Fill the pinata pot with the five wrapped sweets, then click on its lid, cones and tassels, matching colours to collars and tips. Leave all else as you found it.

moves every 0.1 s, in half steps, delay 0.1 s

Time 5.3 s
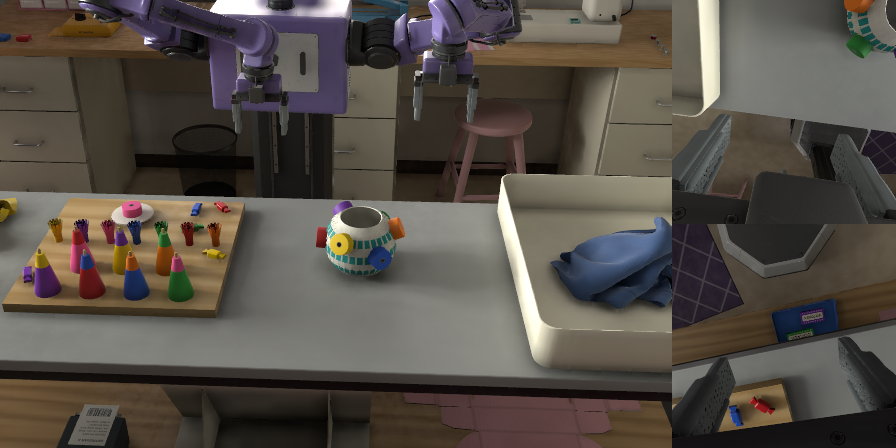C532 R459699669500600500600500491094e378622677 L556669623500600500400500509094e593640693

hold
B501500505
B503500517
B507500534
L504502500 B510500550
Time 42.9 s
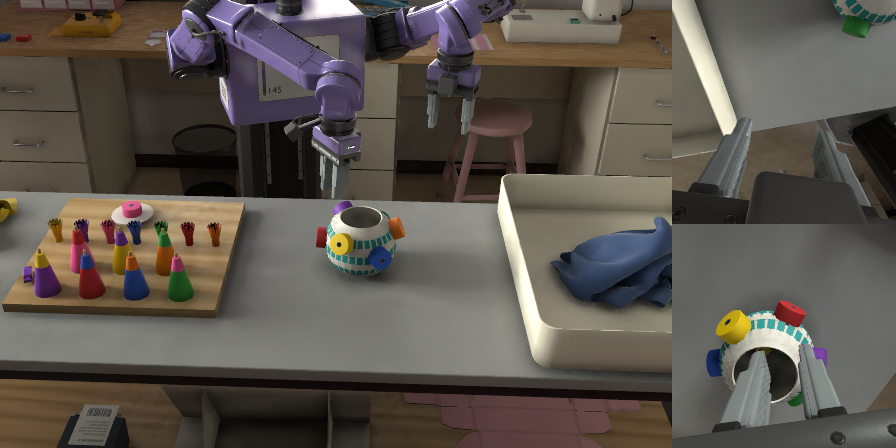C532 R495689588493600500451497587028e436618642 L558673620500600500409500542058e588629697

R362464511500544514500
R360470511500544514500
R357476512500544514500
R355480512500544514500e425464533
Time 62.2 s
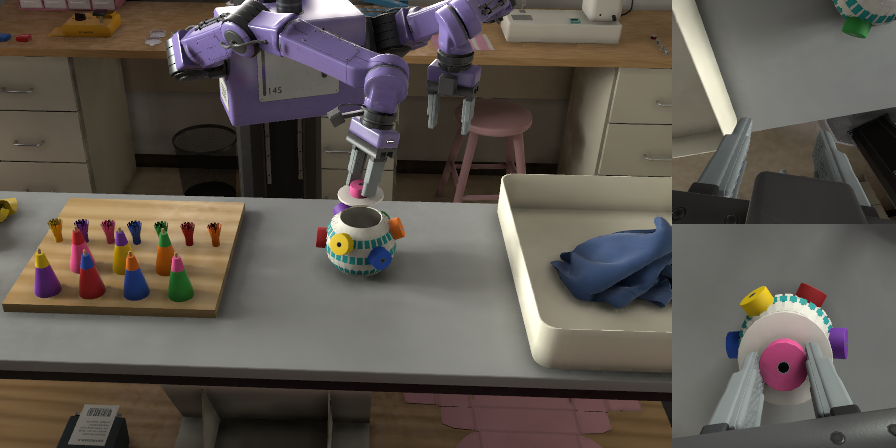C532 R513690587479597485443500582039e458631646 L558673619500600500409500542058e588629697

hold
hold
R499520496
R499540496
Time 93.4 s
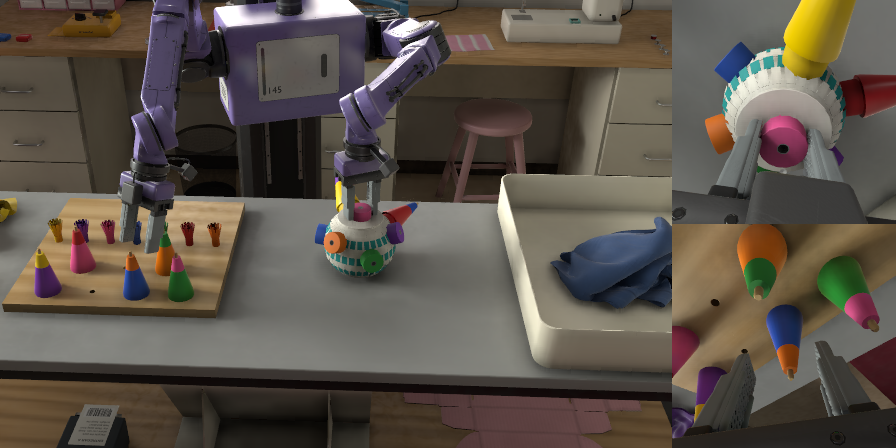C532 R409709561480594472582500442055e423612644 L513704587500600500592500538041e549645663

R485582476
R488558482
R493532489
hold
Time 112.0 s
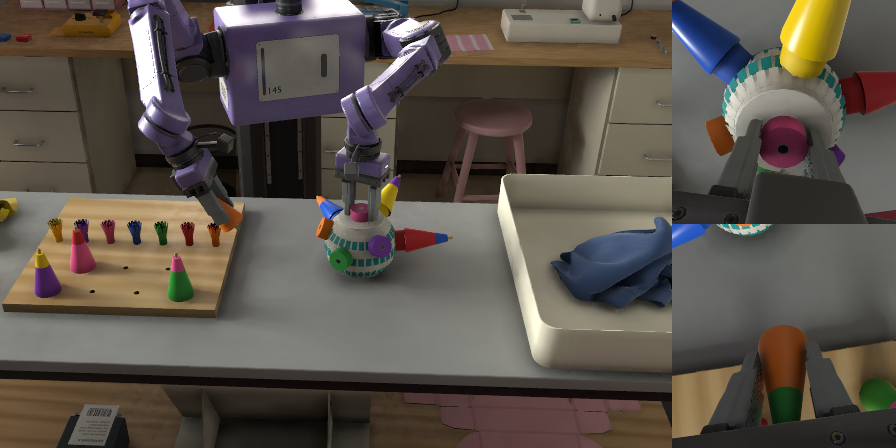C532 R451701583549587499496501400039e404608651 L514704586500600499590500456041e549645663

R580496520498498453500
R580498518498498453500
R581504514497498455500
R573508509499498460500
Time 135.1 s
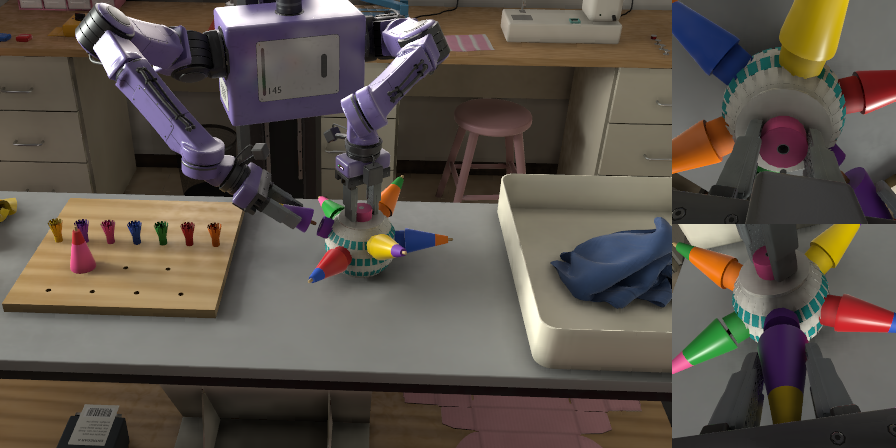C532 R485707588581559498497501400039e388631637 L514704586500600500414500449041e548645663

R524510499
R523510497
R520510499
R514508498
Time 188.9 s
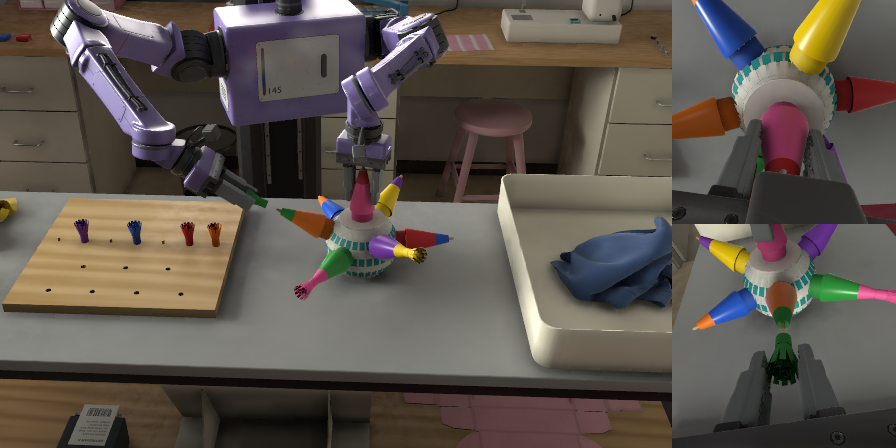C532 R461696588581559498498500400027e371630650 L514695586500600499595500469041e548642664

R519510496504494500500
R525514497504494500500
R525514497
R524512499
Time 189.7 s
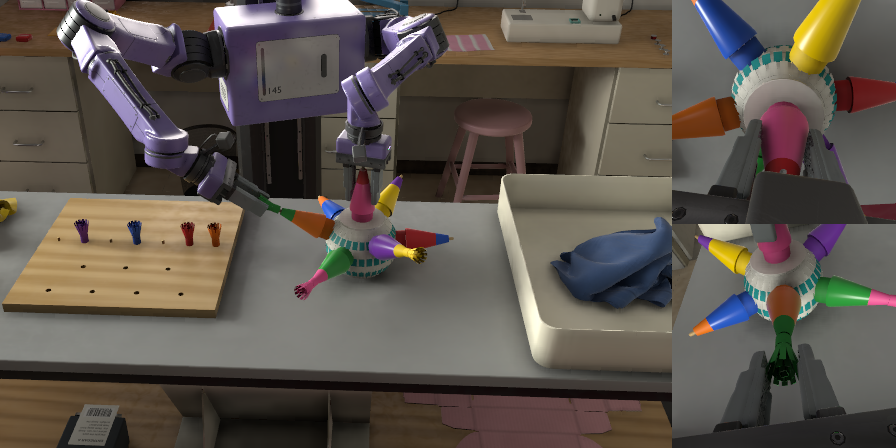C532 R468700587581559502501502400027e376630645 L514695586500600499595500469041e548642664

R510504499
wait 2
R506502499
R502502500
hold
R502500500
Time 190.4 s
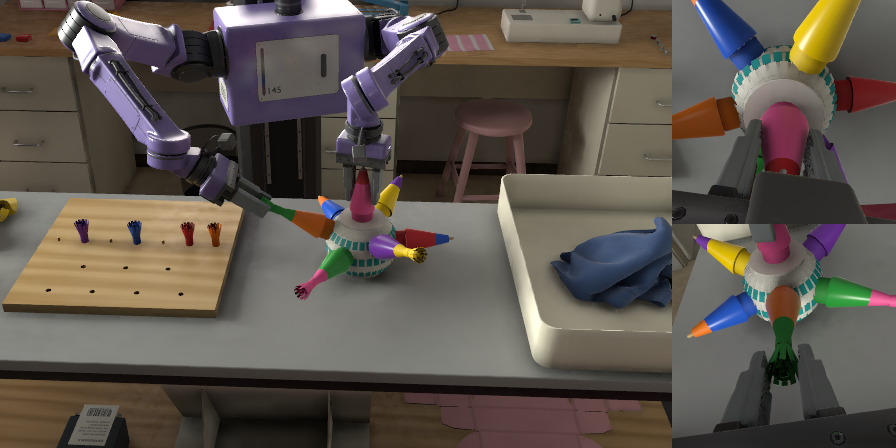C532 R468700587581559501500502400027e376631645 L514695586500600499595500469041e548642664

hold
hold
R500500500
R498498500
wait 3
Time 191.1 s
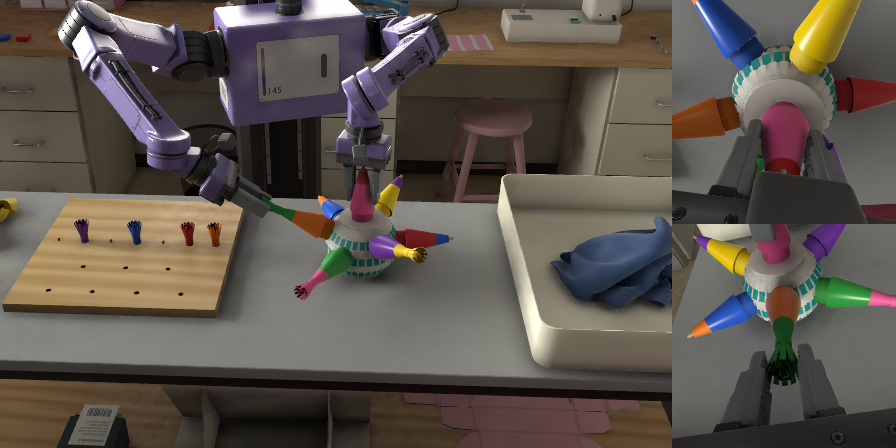C532 R468700587581559501500502400027e376630645 L514695586500600499595500469041e548642664

R498498500500500500516
hold
hold
hold
R488494499500498502500
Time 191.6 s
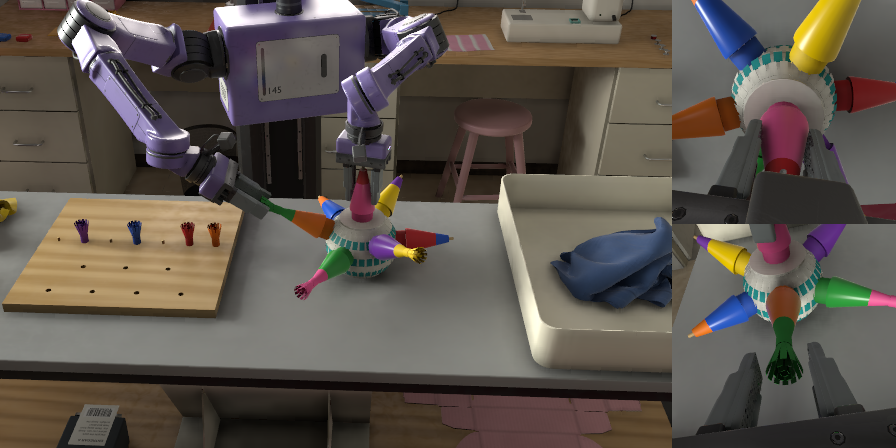C532 R467700588581559501500501400043e376630645 L514695586500600499595500469041e548642664

R468480498500496504500
R454472500499494512500
R455476503497488524500
R461488507494484535500
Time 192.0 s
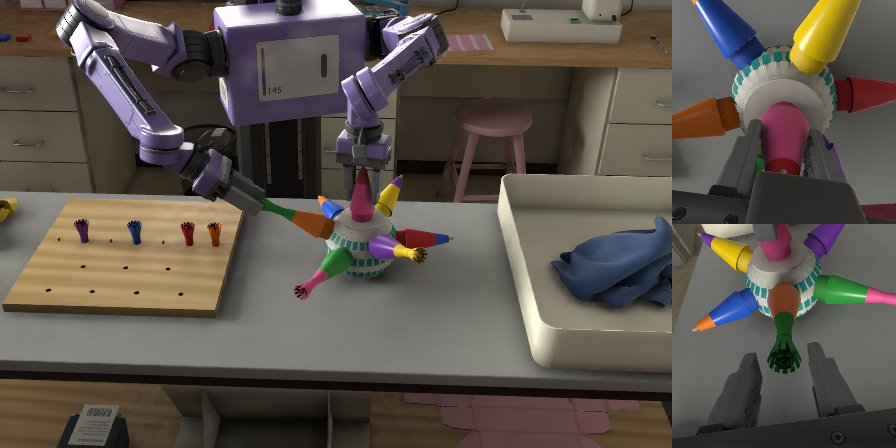C532 R462696588578562503502501400043e375627649 L514695586500600499595500469041e548642664

R467498510493480541500
R468504514493480543500e543450511
R468508516493480543500
R468512518491480543500
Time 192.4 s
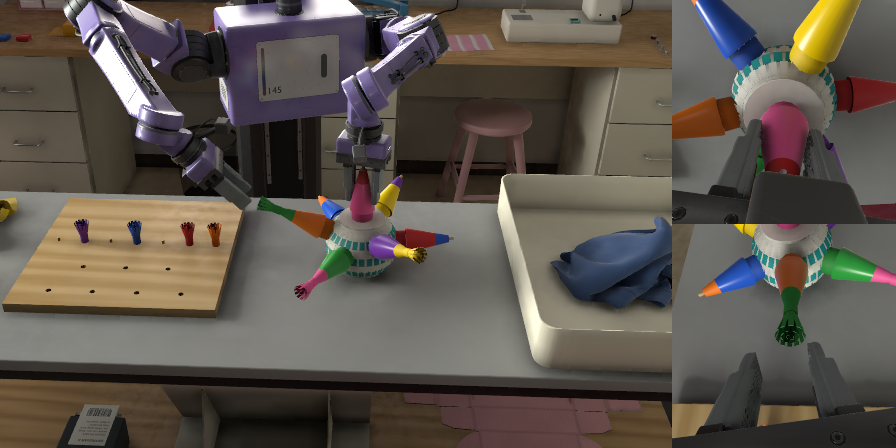C532 R456696589562578507513499401043e382618650 L514695586500600499595500469041e548642664

R469514518491482543500
R473514521489482543500
R473514519488484545500
R473514519488484545500
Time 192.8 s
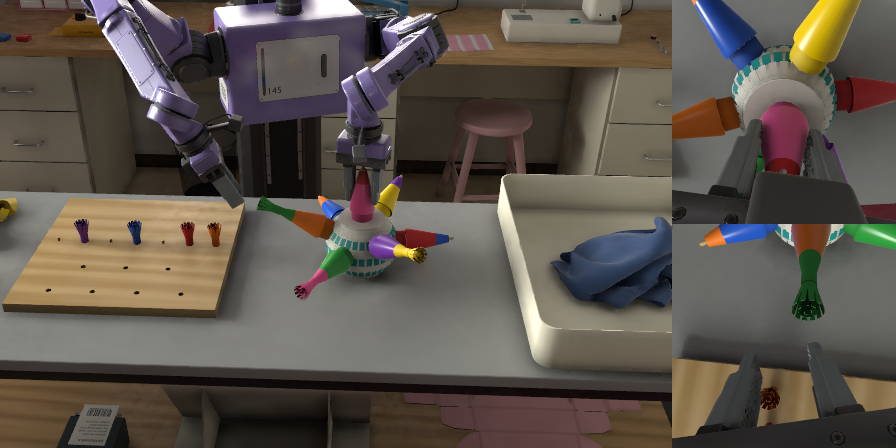C532 R451698593540591507524497403043e391611653 L514695586500600499595500469041e548642664

R473514519486484545500
R472514517487486543500
R474514517487486543500
R472514515487486543500e570470523
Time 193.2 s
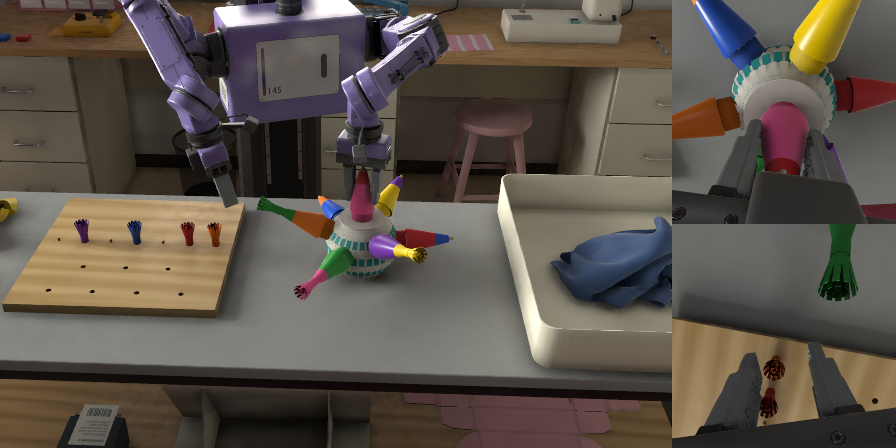C532 R447700596516599502533497406043e402604657 L514695586500600499595500469041e548642664

R474514513486488545500e574474523
R475518509487488543500
R477524505487490539500
R484526502490492529500 L500506500
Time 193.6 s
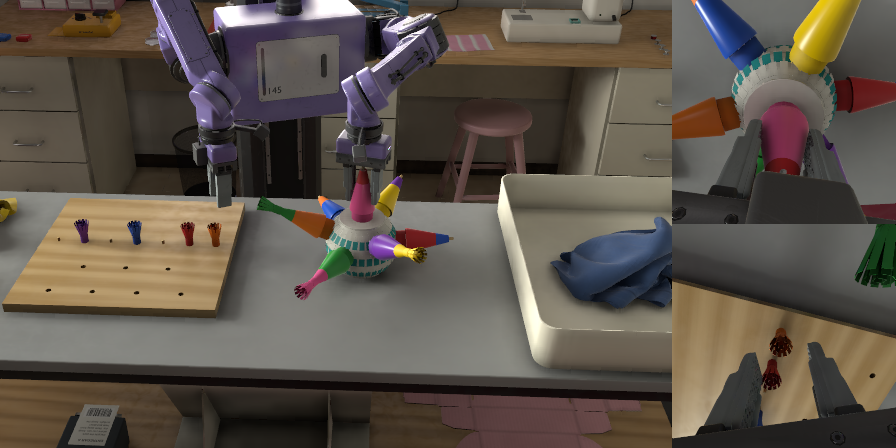C532 R442702598491599495540499408043e414600660 L514695586500600499595500469041e548642664

R490518499 L500502500
R496508500497498508500 L500500500500494500500
L500500500500480500500
L500500500500458500500e496494500
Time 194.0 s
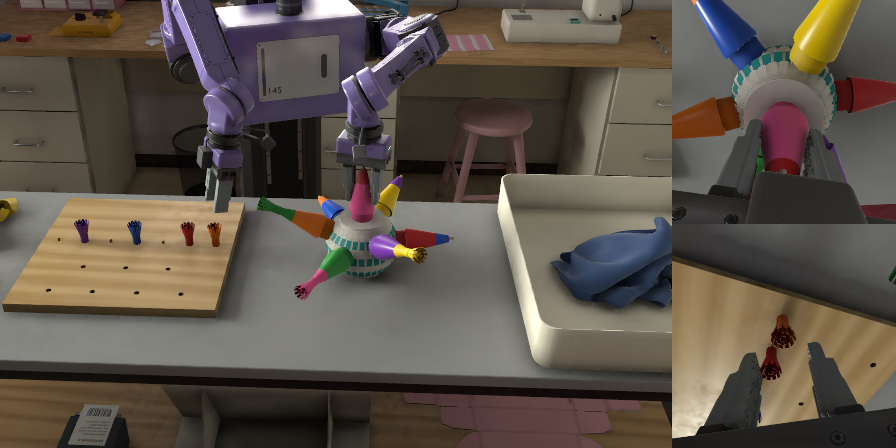C532 R440705598482598491543500410043e419600661 L514695586500600499596500471041e548641664

R500500500 L500500500500436500500
L500500500500416500500
L500500500500400500500
L500500502502394500500
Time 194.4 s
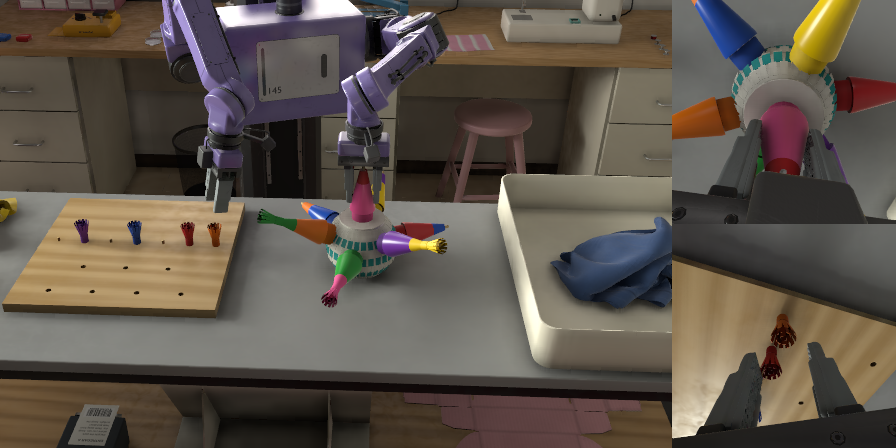C532 R440705598481598491543500410043e419600661 L514695586500600499600500508041e547641664

L500500502502396500500
L500500502500408500500
L500500500500428500500
L500500500500452500500
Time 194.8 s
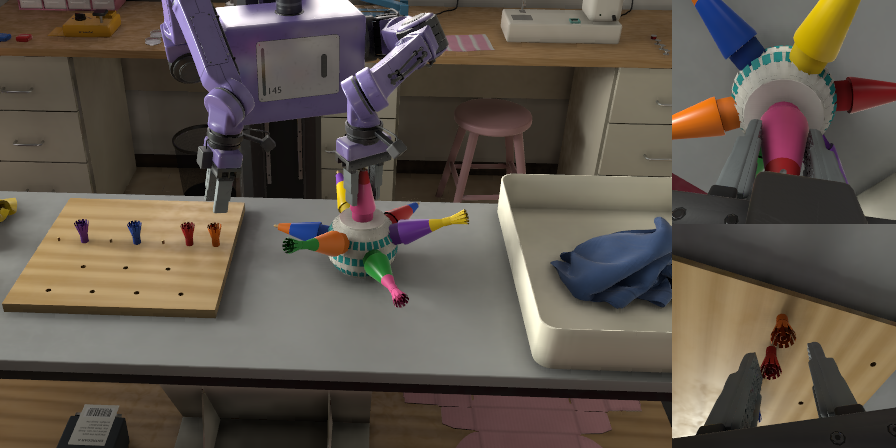C532 R440705598481598491543500410043e419600661 L514695586500600500580500560041e547641664

hold
hold
hold
L500500500500498500500
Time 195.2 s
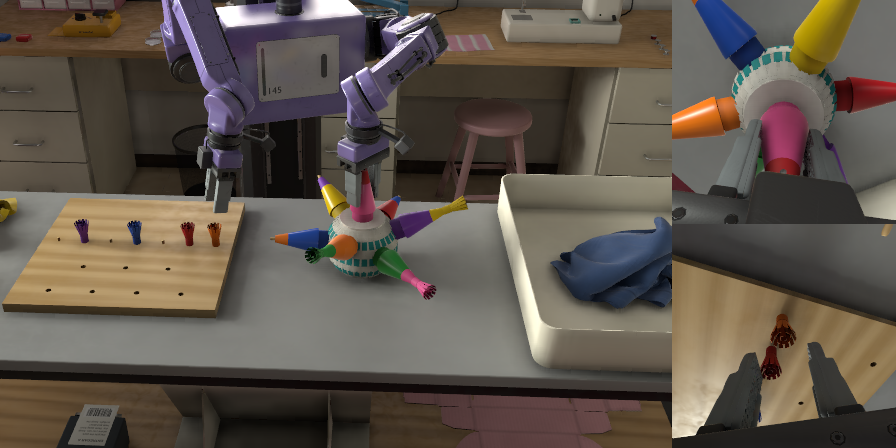C532 R440705598481598491543500410043e419600661 L514695586500600500570500572041e547641664

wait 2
R498526500 L500504500
R496550498 L500508500
R490572497502500500500
R489576495
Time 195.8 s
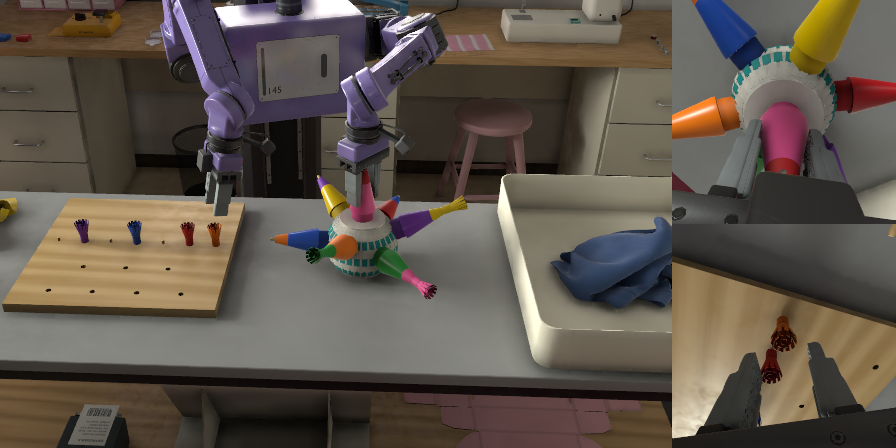C532 R440710598481598491543500410043e421602657 L514695586500600500569500572041e547641664

R489566495e511526463
R491550495e507520473
Re502512484
R498514498
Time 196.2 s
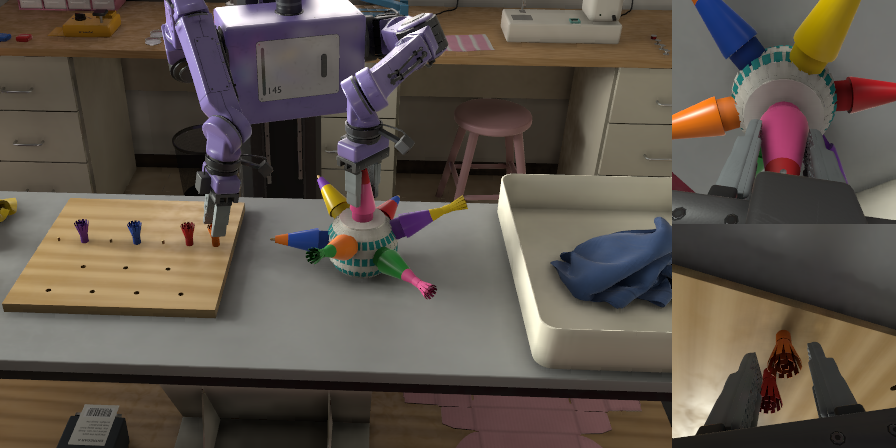C532 R438720597481598492543501410043e423606652 L514695586500600500569500572041e547641664

hold
R500502500500500500481
hold
hold
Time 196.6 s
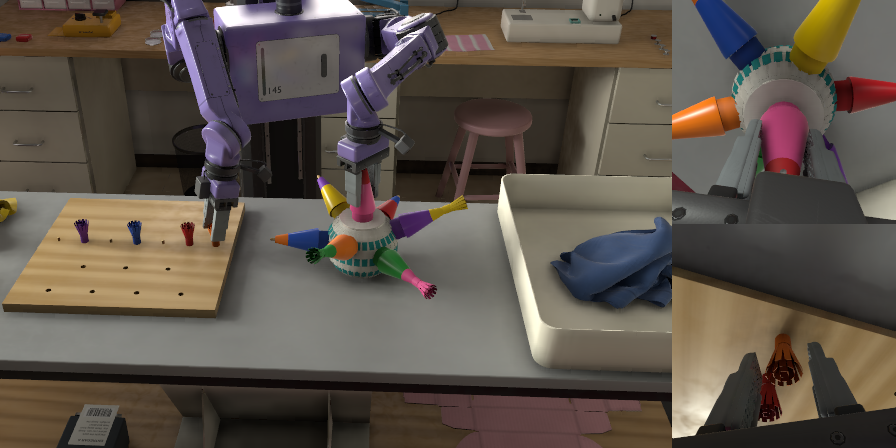C532 R438721597481598492543501410027e423606652 L514695586500600500569500572041e547641664

R500500498
R500496498
R500478498500500500496
R502460498500502496500
R506456499506504483500
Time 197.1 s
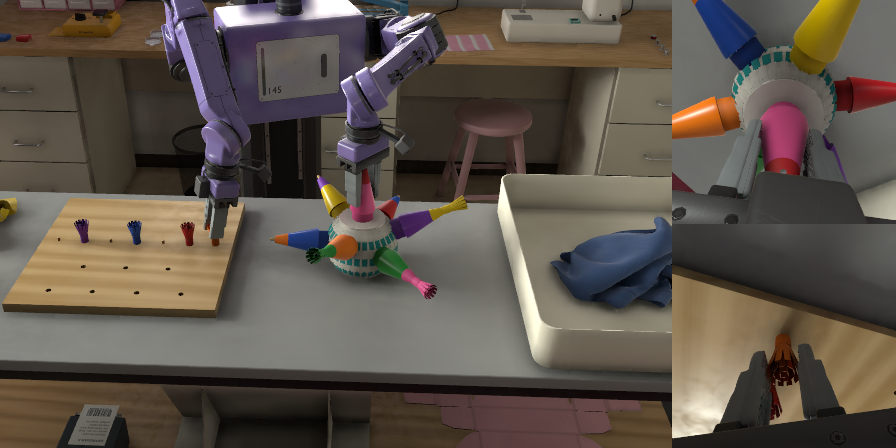C532 R438720597481598492543500410027e422605653 L514695586500600500569500572041e547641664

R512466499512508469500
R517480496517510460500e397516485
R521488493520512456500e396530477 L500508500
R524494489520512456500e401540474
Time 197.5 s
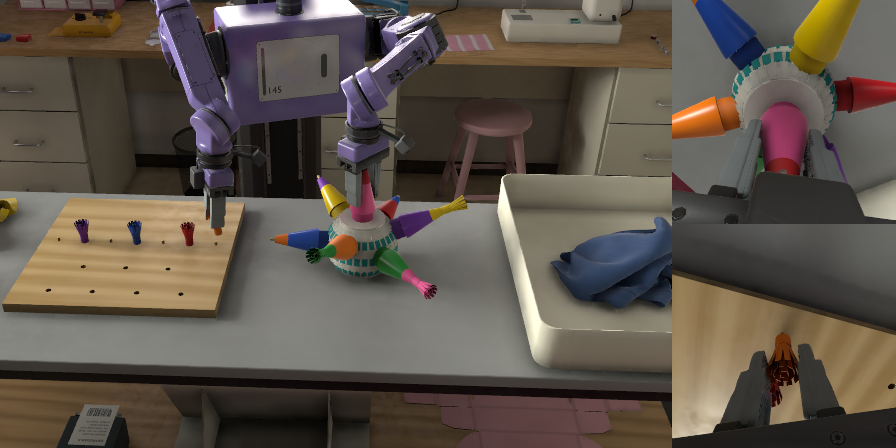C532 R440714597498600499539500408027e407606652 L514695586501600500569500572041e547641664

R524500487518512456500
R524504485518514454500
R522504485518514454500
R520504484518514454500
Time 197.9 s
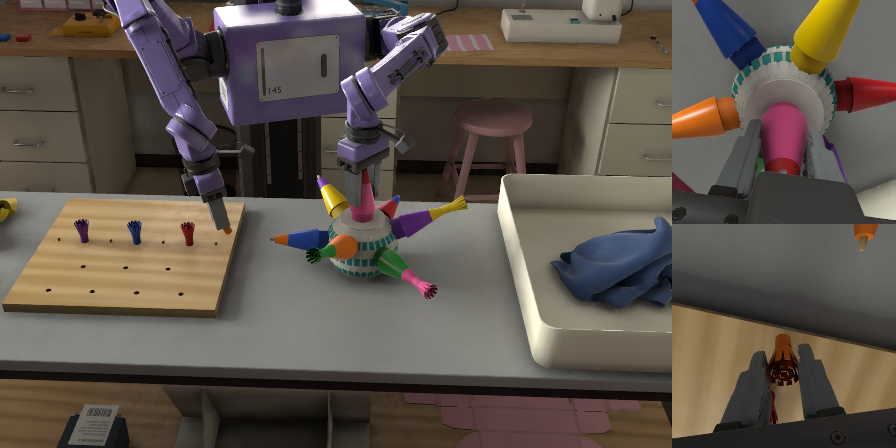C532 R444714595524597509532501405027e393614648 L514695586500600500569500572041e547641664

R520504484518514456500
R518506482518516456500
R518506482518516456500
R516506482518516454500
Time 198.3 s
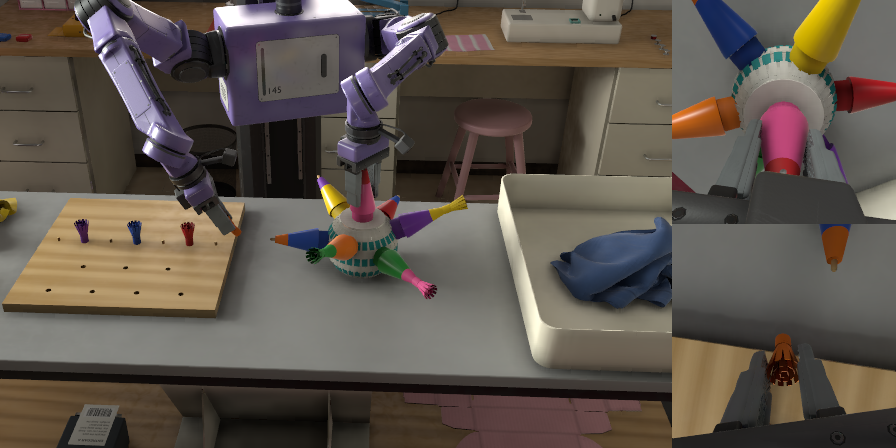C532 R447715593548586515524504403027e383625644 L514695586500600500569500572041e547641664

R514504482516518454500
R512504481516518454500
R513504479516518456500
R513504479514518455500
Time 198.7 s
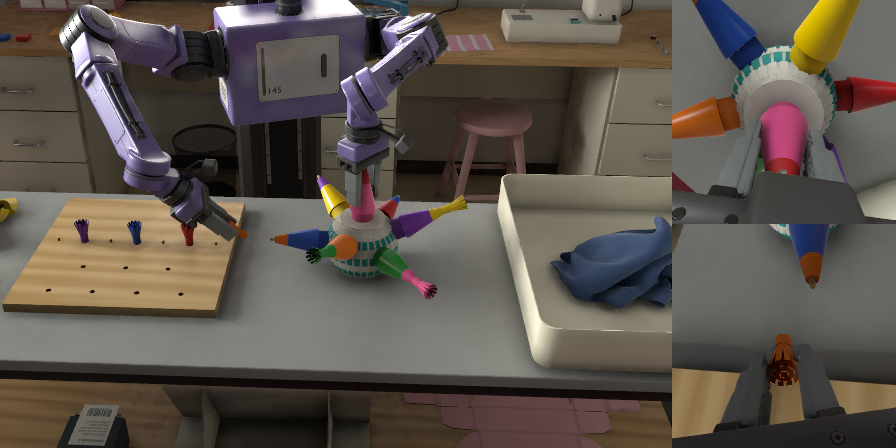C532 R450716590570569517516508402027e375636643 L514695586501600500569500572041e547641664

R513504477514518455500
R513504477514520455500
R515502480514520455500
R520500482513518457500
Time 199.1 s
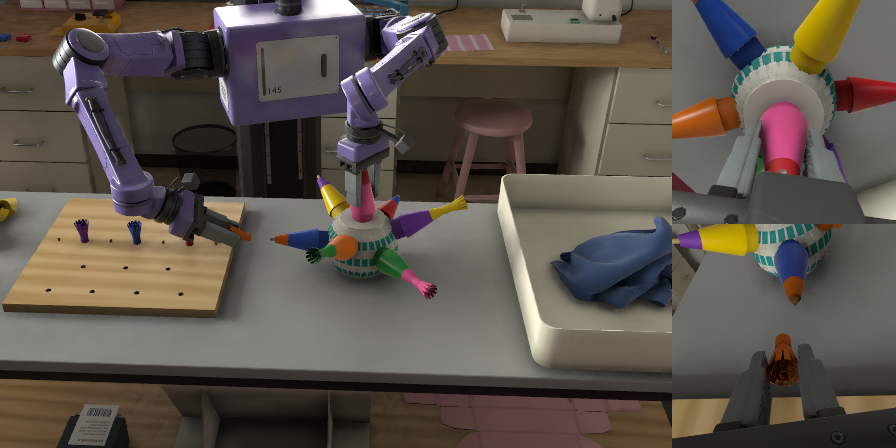C532 R452716586587548514509513401027e371647642 L514695586501600500569500572041e547641664

R524498487511516461500
R519498490507512473500
hold
hold
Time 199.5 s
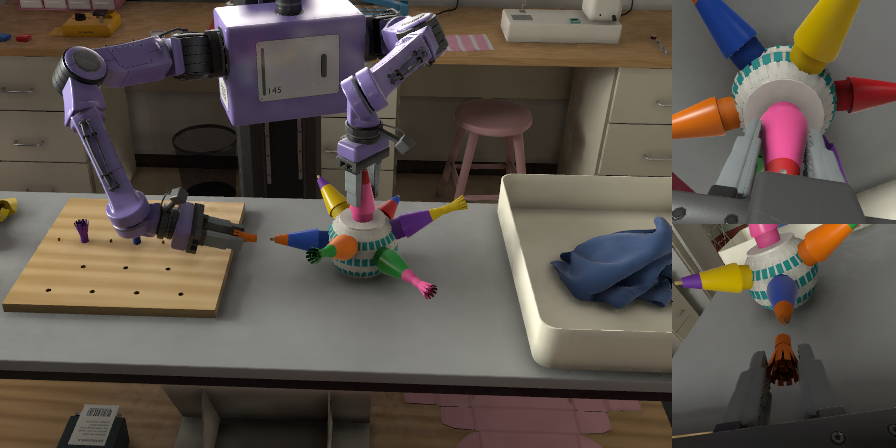C532 R456716584595528509504517402027e370654641 L514695586501600500569500572041e547641664

hold
hold
R512504499500498500500
R522506499500496500500
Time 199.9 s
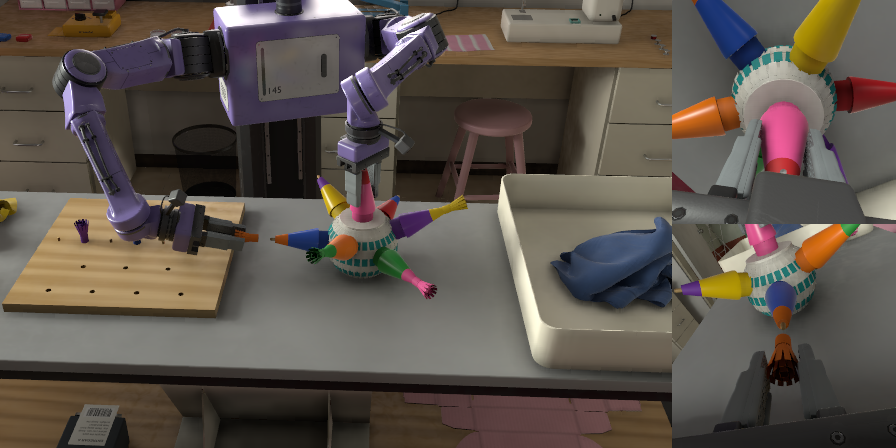C532 R456716584596527508503517402027e370654641 L514695586501600500569500572041e547641664

R530506500
R530504500
R528502499
R526502501
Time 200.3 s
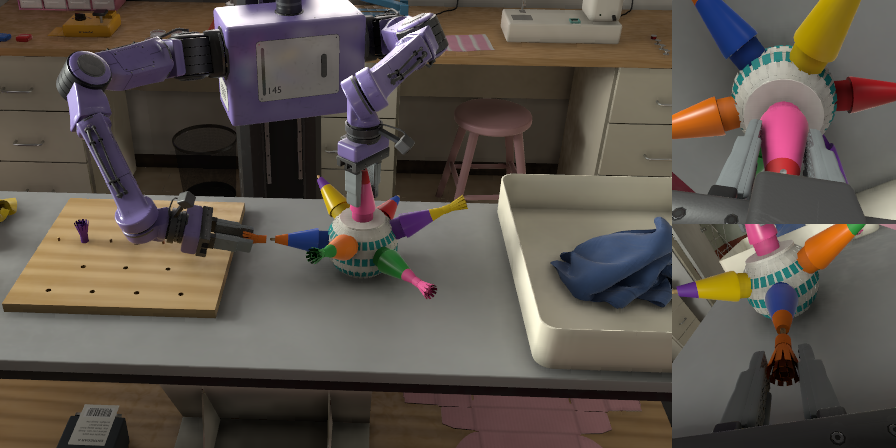C532 R461717584596527510505517402027e373654638 L514695586501600500569500572041e547641664

R524502501
R522502501
R516502500
R512502499
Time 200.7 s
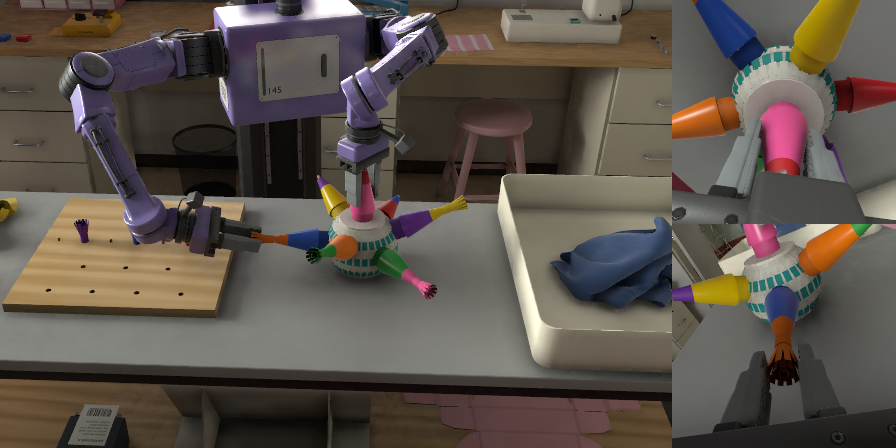C532 R464717584596527509505517402027e374654637 L514695586501600500569500572041e547641664

hold
hold
R506502501
R502500500
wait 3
R500500500
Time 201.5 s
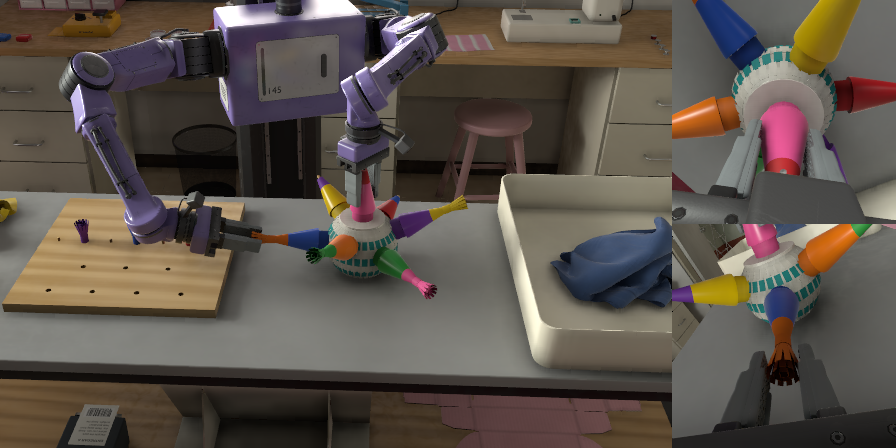C532 R464717584596527509505517402027e374654637 L514695586500600500569500572041e547641664

R498500500
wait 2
R498502500500498500516
hold
R498500500
hold
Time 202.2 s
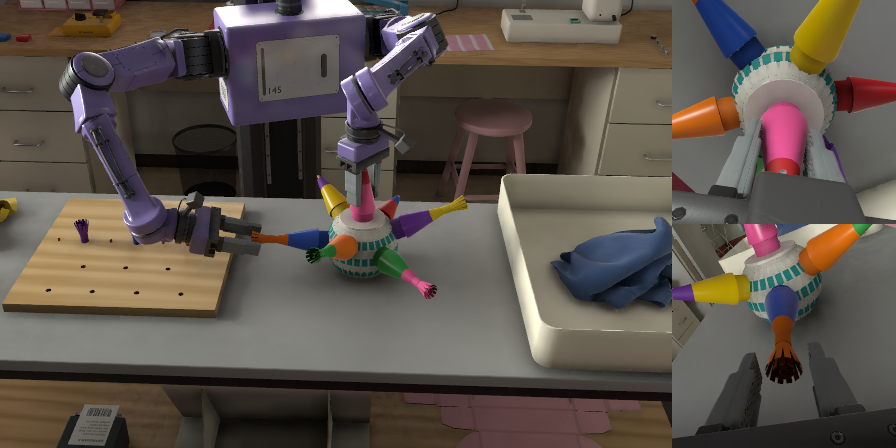C532 R464717584596527510505517402043e374654637 L514695586501600500569500572041e547641664

R496498500
R470492496502500502500e482500514
R442486493501502508500
R423482488501502520500
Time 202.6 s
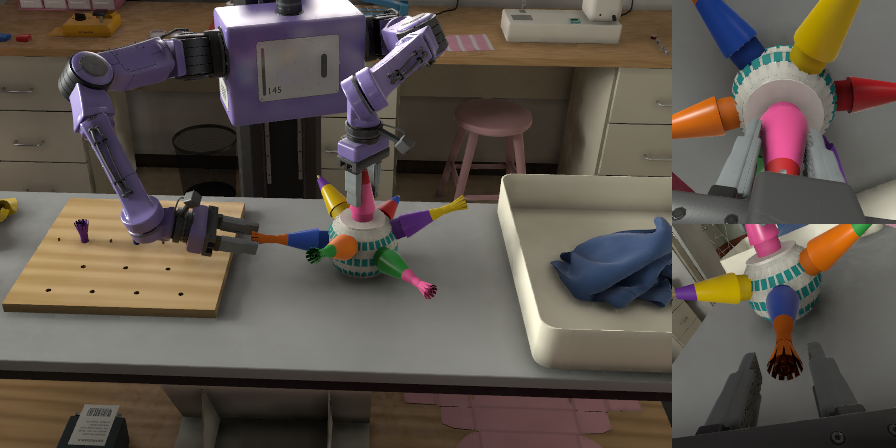C532 R460716584595528510505518402043e372654639 L514695586500600500569500572041e547641664

R417480490502504534500
R417478488503504543500
R419474486504504547500
R421470484504504549500
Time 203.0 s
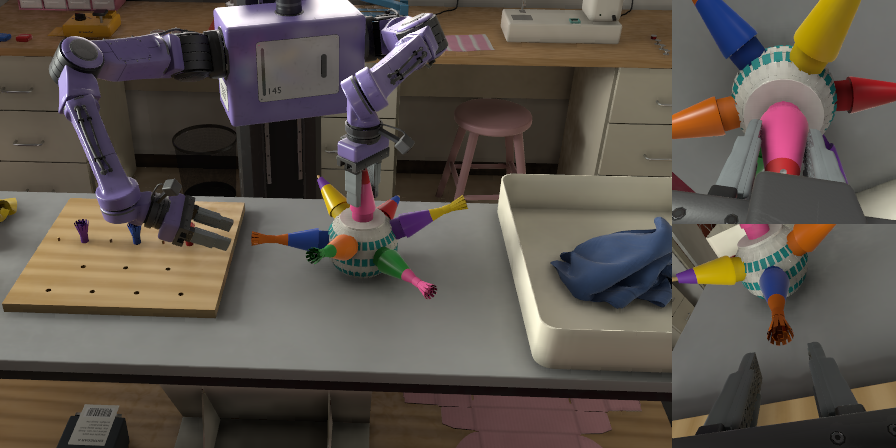C532 R446712582588547508499519402043e368646645 L514695586501600500569500572041e547641664

R423464484504504549500
R425458485504504549500
R425454489504504549500
R424454493504504549500
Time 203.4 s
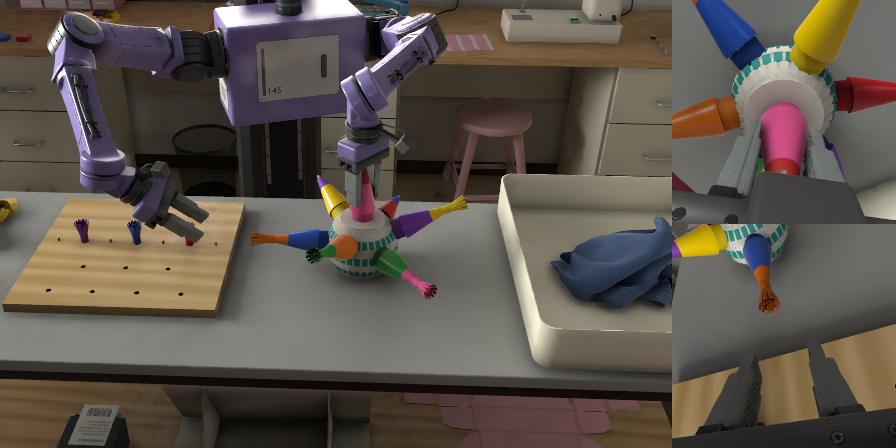C532 R433706580572569507491520402043e370634649 L514695586501600500569500572041e547641664

R423456501504504551500e525430525
R420464510504504551500
R415472518504504551500
R412484525504504549500 L500504500
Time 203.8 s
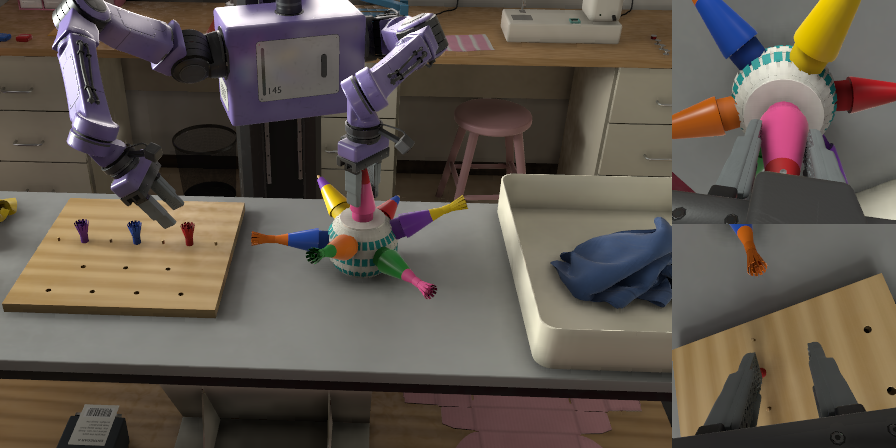C532 R420699581550586507483518403043e373623653 L514695586501600500569500572041e547641664

R409492531504504549500 L500500500500498500500
R409500533504504549500 L500500500500484500500
R409504537504504549500 L500500500500462500500
R407508537504504549500e533456524 L500500500500432500500
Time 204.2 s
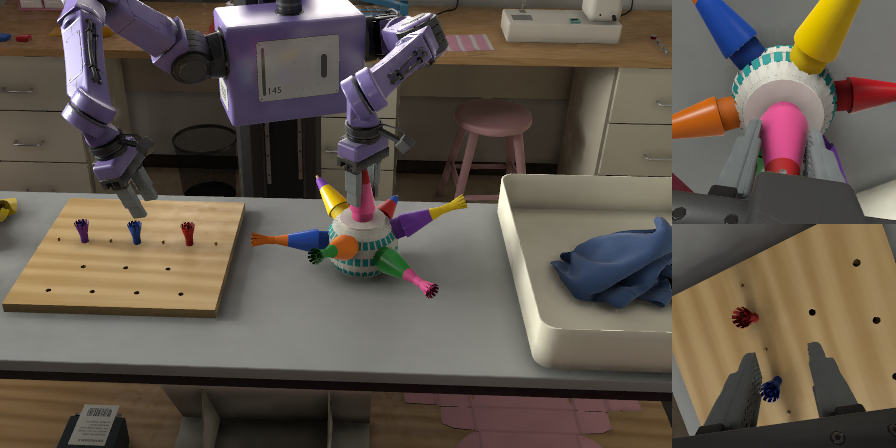C532 R405699586526596508476514404043e378614658 L514695586501600500563500577041e547641664

R407510537504506551500e536460521 L500500500500408500500
R409512537504504551500 L500500500500392500500
R410512539504504549500 L500500500500390500500
R410512539504504549500 L502500500500404500500
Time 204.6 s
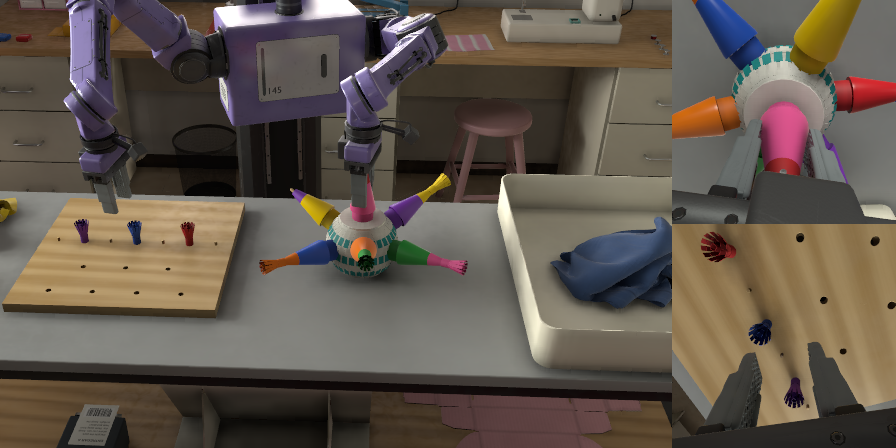C532 R390700592499600509470509405043e384608662 L514695586501600500513500599041e547642663

R413516538504504549500 L502500502500426502500
R419526534504504545500e570476485 L500500502500454502500
R430534530503504539500 L500500500
R453526518503502527500 L498500500500492500500
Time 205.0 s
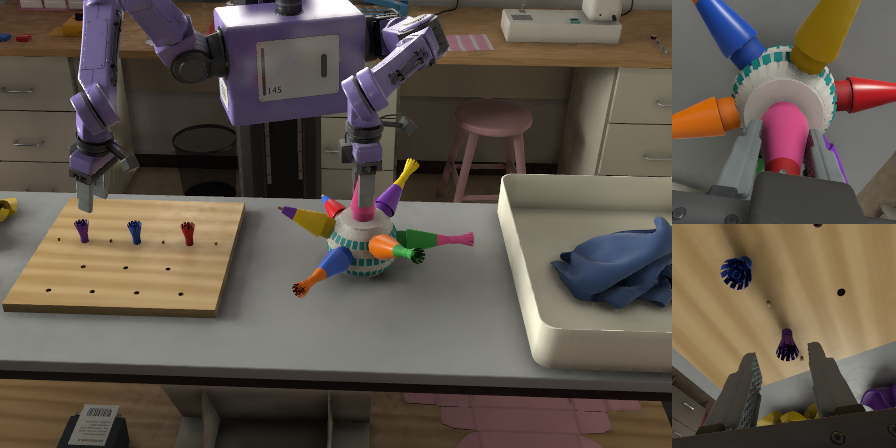C532 R377704598474596512466502406043e394604660 L514695587500600500480500598041e548642663

R477516509
R491506505
L500500500
hold
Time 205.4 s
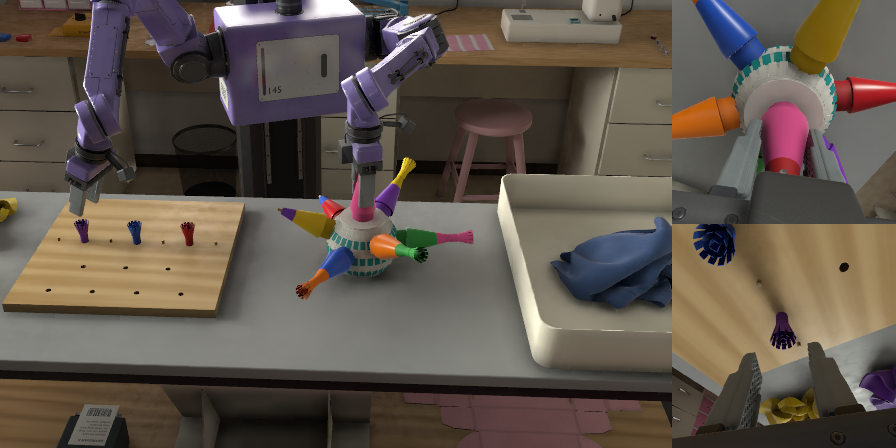C532 R373706599468594513466501406043e397604659 L514695587500600500479500598041e547642663

hold
R494524501498500500500 L500504500
R487546504 L500508500
R481566508
R477570509e487526472
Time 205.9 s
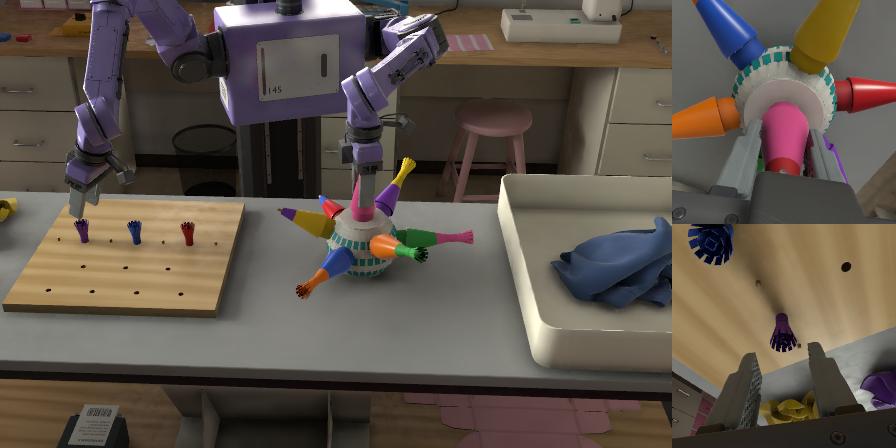C532 R372710600468594512466500406043e396606656 L514695587500600500479500598041e547642663

R479562507e487524476
R485546506e490520483
R492528503e493512489
Re497504496
